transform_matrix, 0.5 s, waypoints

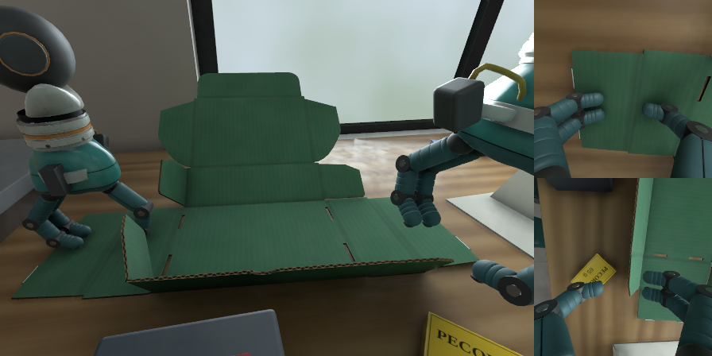R 333 -187 86, 2 19 -98, 99 11 4, 47, tips 0 -33 130, 12 32 131, -12 32 130. L 480 180 3, 1 1 -100, -1 -100 -1, 47, tips 0 32 130, 12 -32 131, -12 -31 131. Base. Head -7 29. Camera 196 -12 247, 87 -11 -49, -13 -99 0
right matrix: -0.113 0.994 0.016 0.333 0.975 0.107 0.194 -0.187 0.192 0.038 -0.981 0.086; gripper: 0.047; thumb: 0.000 -0.033 0.130; index: 0.012 0.032 0.131; middle: -0.012 0.032 0.130
left matrix: 1.000 -0.007 0.008 0.480 -0.007 -1.000 0.006 0.180 0.008 -0.006 -1.000 0.003; gripper: 0.047; thumb: 0.000 0.032 0.130; index: 0.012 -0.032 0.131; middle: -0.012 -0.031 0.131
base: 0.000 0.000 0.000
head: -0.125 0.513

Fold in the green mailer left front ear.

right matrix: -0.097 0.995 0.011 0.339 0.985 0.094 0.142 -0.111 0.140 0.024 -0.990 0.085; gripper: 0.048; thumb: 0.000 -0.033 0.129
left matrix: 1.000 -0.002 0.004 0.482 -0.002 -1.000 0.013 0.186 0.004 -0.013 -1.000 0.011; gripper: 0.056; thumb: 0.000 0.034 0.132; index: 0.012 -0.038 0.133; middle: -0.012 -0.039 0.134
